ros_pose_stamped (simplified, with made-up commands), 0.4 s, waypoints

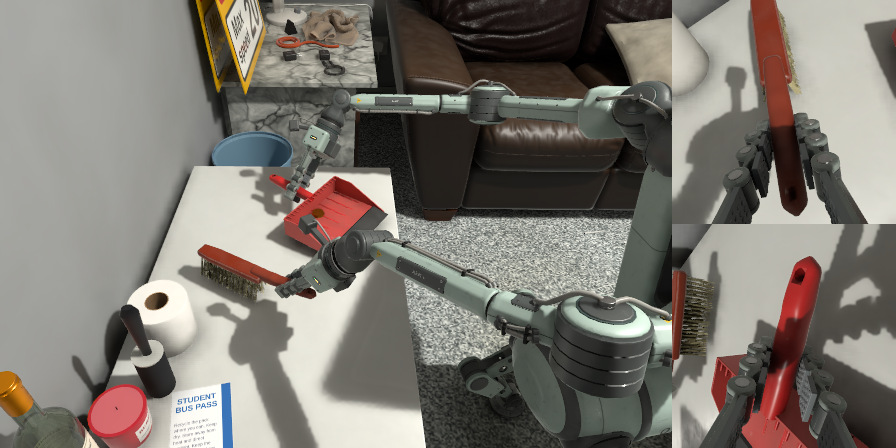R 675 -504 59, 55 45 -71, -46 -54 -70, 22. L 720 -195 82, 51 -43 -75, -64 -77 0, 21. Camera 744 424 782, -14 -74 -66, -98 18 0
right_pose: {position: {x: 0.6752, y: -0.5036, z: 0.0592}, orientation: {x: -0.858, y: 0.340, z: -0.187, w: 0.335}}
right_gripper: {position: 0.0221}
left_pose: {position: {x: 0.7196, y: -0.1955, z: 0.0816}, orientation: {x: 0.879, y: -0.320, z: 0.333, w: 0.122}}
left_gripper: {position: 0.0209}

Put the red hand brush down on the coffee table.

right_pose: {position: {x: 0.6718, y: -0.4986, z: 0.0414}, orientation: {x: -0.877, y: 0.291, z: -0.164, w: 0.346}}
right_gripper: {position: 0.0002}
left_pose: {position: {x: 0.7197, y: -0.1925, z: 0.0677}, orientation: {x: 0.877, y: -0.319, z: 0.337, w: 0.123}}
left_gripper: {position: 0.0006}
